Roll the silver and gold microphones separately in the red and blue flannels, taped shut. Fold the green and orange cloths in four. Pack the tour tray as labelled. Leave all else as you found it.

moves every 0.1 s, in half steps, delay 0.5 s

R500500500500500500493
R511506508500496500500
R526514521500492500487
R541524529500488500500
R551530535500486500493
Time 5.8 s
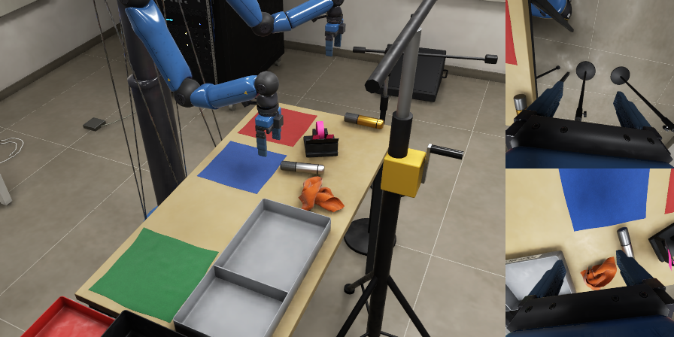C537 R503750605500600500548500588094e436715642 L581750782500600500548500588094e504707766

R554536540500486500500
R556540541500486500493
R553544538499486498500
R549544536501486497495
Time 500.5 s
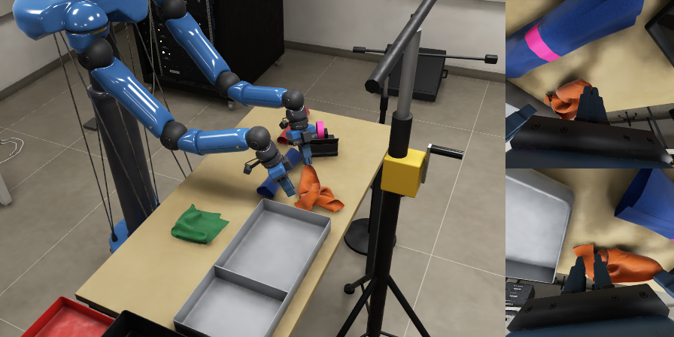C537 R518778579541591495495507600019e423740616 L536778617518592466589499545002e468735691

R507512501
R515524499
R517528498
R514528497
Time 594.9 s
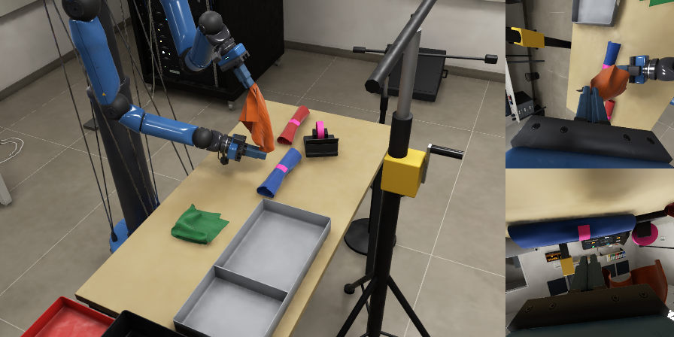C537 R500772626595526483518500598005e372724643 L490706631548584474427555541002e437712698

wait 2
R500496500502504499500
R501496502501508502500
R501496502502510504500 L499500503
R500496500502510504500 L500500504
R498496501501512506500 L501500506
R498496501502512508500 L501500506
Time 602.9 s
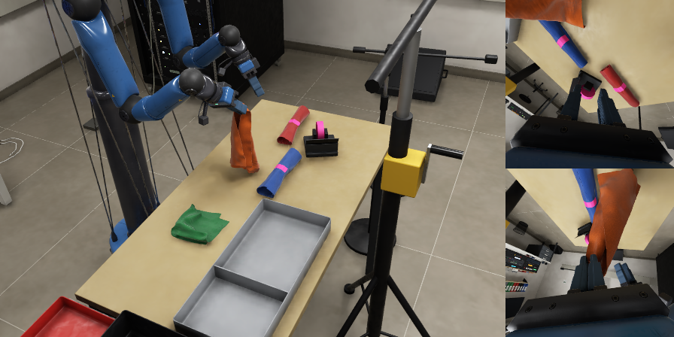C537 R483718613560570540424533556005e391719627 L498735668541589478485530594032e426723730

R496486502500496500500 L495498507504510494500
hold
L500500500499502498500
hold
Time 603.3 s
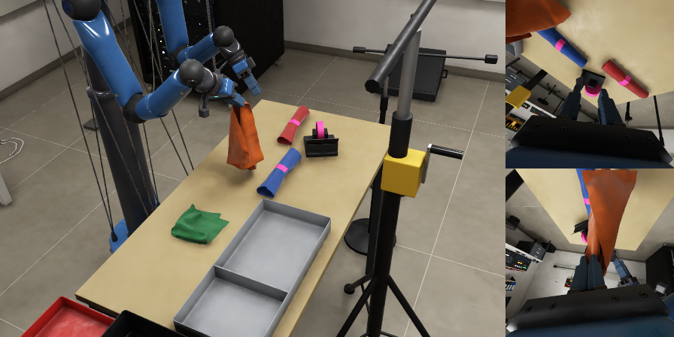C537 R482711613555572543419534548005e396717624 L495735671547584474506526596036e420724736

hold
hold
hold
hold
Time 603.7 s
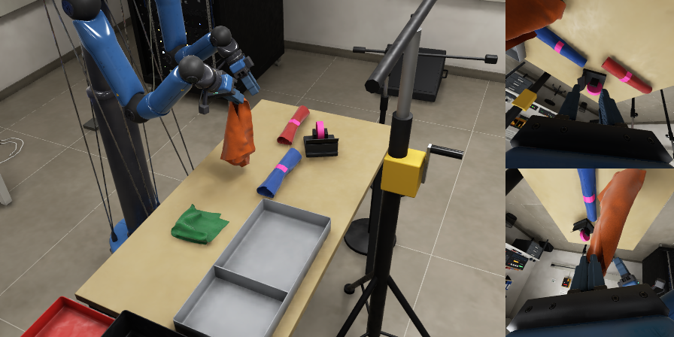C537 R482708614554572544418534546005e397716623 L494735673549583473513523596036e417724739

hold
hold
hold
hold
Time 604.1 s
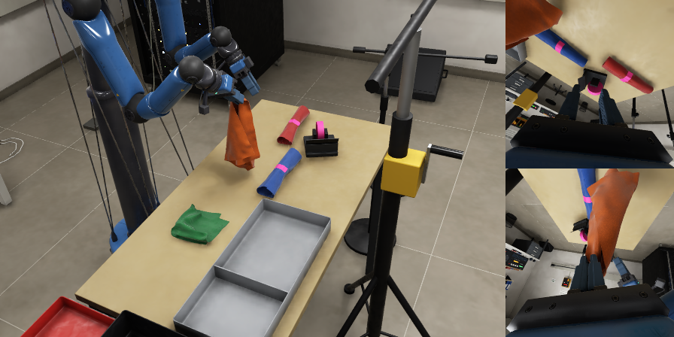C537 R482708614554572544418534546005e397716623 L495735672549583472514524596036e417724739

hold
hold
hold
hold
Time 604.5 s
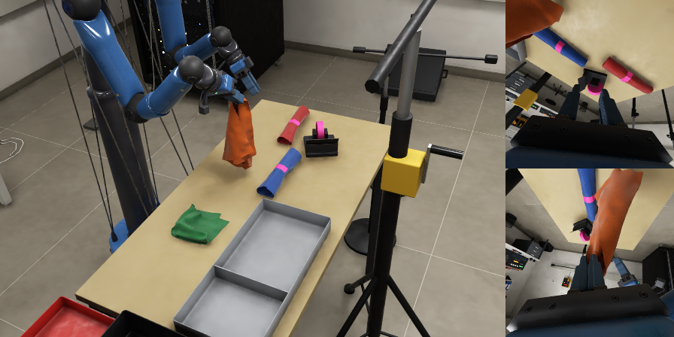C537 R482708614554572544418534546005e397716623 L494735672549583472514524596036e417724739

hold
hold
hold
hold
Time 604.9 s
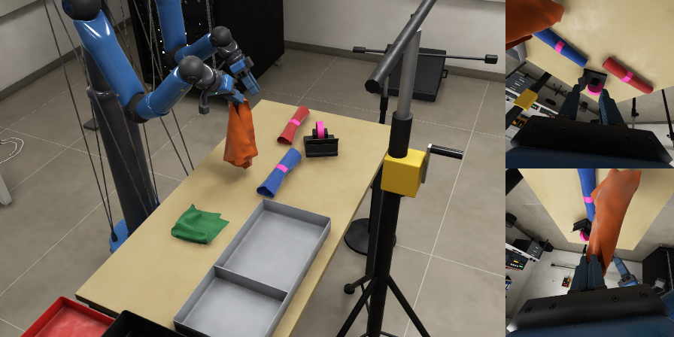C537 R482708614554572544418534546005e397716623 L494735672549583472514524596036e417724739

hold
hold
hold
hold
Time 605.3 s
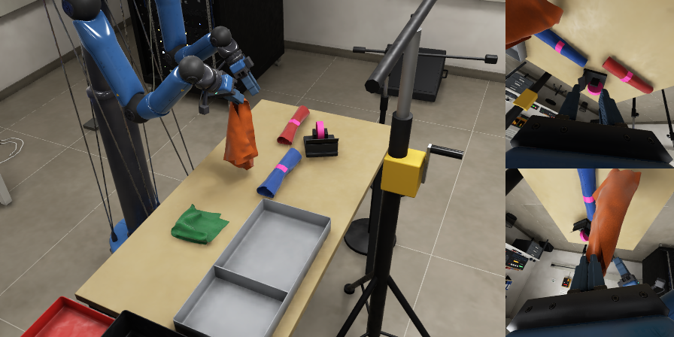C537 R482708614554572544418534546005e397716623 L495735672549583472514524596036e417724739

hold
hold
R500498500492498497500 L499504498501506497500
R500498500485494496500 L498508496503512492500
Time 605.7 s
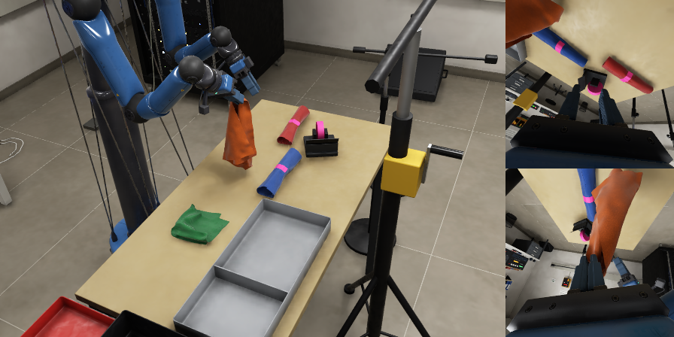C537 R482708614554572544418534546005e397716623 L494735672549583472514524596036e417724739

R500498500479490495500 L497510495503518487500
R500498500477488494500 L498512492502522486500
R500498500474488493500 L498514492502524486500
R500498500471488492500 L500516491502526486500
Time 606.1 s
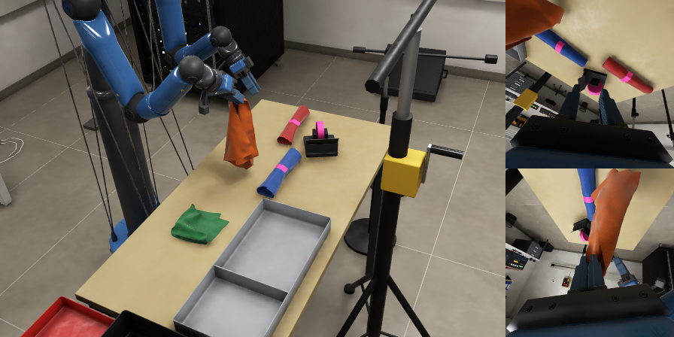C537 R482708613554572543418535545005e397716623 L495735672549583472514524596036e417724739

R502498499469486491500 L499516489503528483500
R502500499467484492500 L496516488503528483500
R502498499468484494500 L497518490503528483500
R500498500468486494500 L499518489503530483500
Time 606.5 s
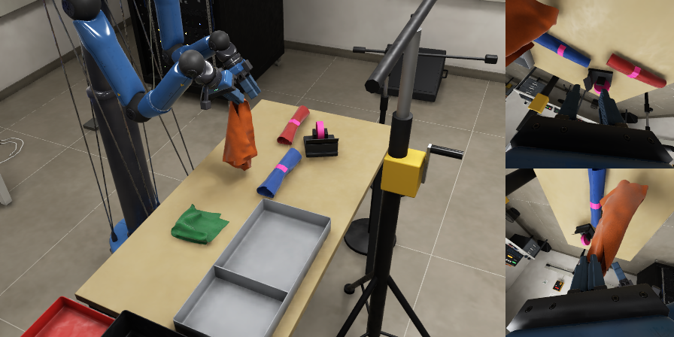C537 R482708613554576535417545532005e398716624 L494738671552579466530520593036e413724743

R500498500468486494500 L496518488504530485500
R502498499468484494500 L496518488504528487500
R502496499470484495500 L496518488503524487500
R502498499473486496500 L495518489502524490500
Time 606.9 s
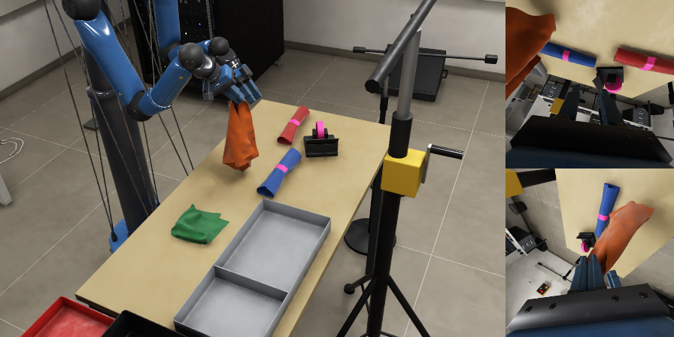C537 R482708613556580522417555510005e398716627 L494741668553573457552513585036e409723747

R502498499476488496500 L496516491503524492500
R502498499477488498500 L497514490503524492500
R501498502478488500500 L498514487499524494500
R500500500476486501500 L496518487498526496500
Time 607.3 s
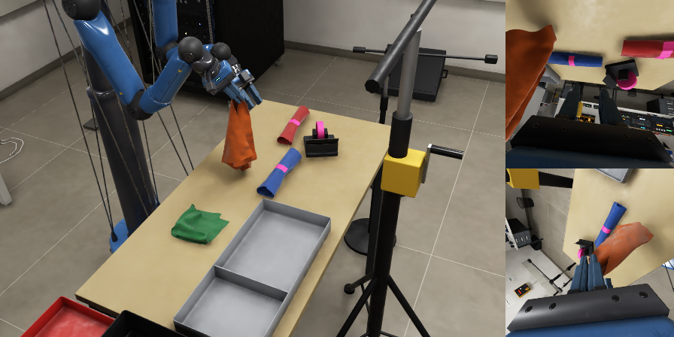C537 R482708613558581509420559486005e397717630 L493746666551568447570503571036e406722749

R502500499475486504500 L496518487496528497500
R502498499475488504500 L496518487495530498500
R502498499475488504500 L496516487495530498500
R502498499473486505500 L496516487495528498500
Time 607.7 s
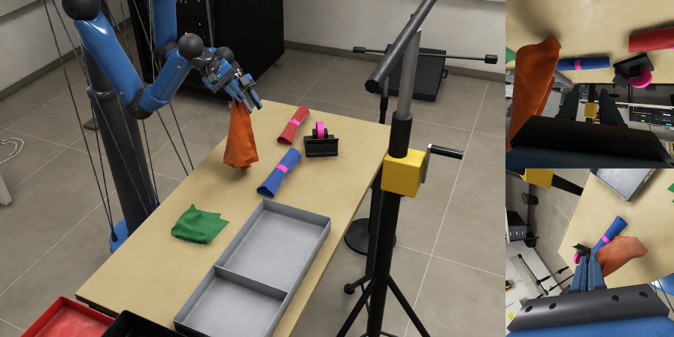C537 R483707613559581501423557470005e397718632 L493749664546566440581498559036e405722749

R502500499474486506500 L494516487493528499500
R500500500476488505500 L494514487491528500500
R500498500476490505500 L496514488491526500500
R502498499478490505500 L497512490494524501500
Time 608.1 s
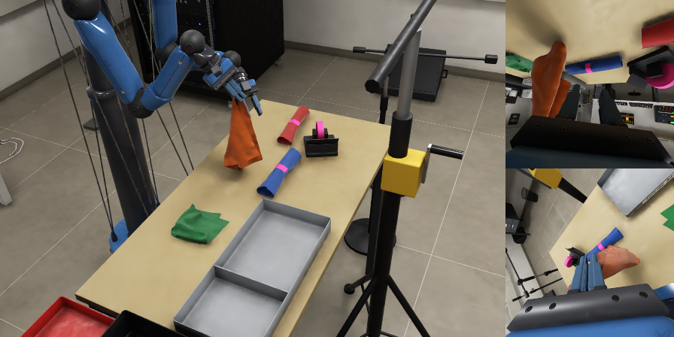C537 R483707613558581490427546450005e397718634 L492753660531563429592497538036e406723746

R502498499480490505500 L496510493494522501500
R500500500483492506500 L496508493494520501500
R500500500487494504500 L495508494495516503500
R499498498490496503500 L498504496496510502500
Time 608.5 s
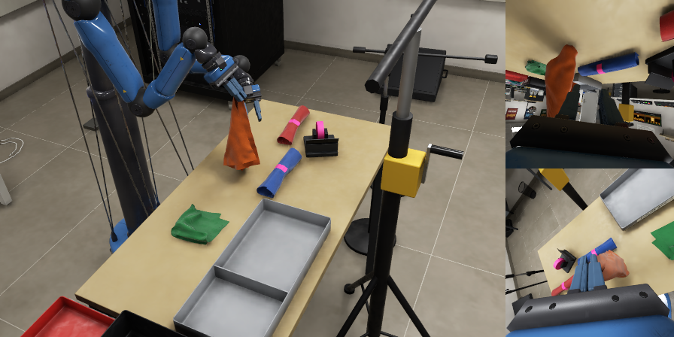C537 R483707613556580480431532435005e397718636 L491757657516558420598498518036e410723743

L499502498
L499500498500502500500
hold
hold
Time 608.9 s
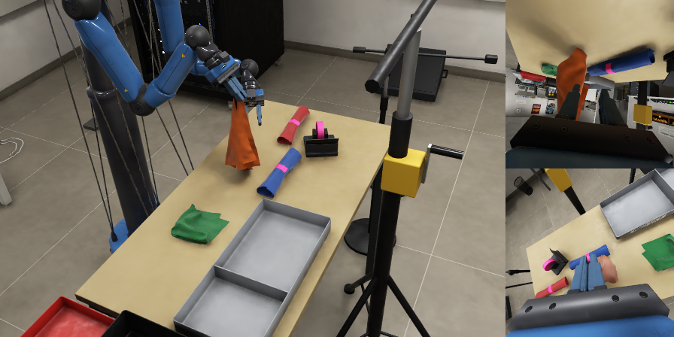C537 R484707612554579473434520428005e398718638 L490759656503554416600499503036e416724739

hold
R501500502
L498500501
R500500500
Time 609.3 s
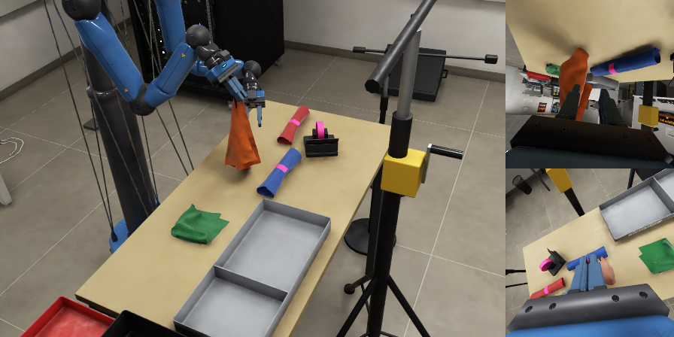C537 R484707612554579470435516426005e397718639 L490760655498553415600500498036e418724738

hold
hold
L500500500
hold
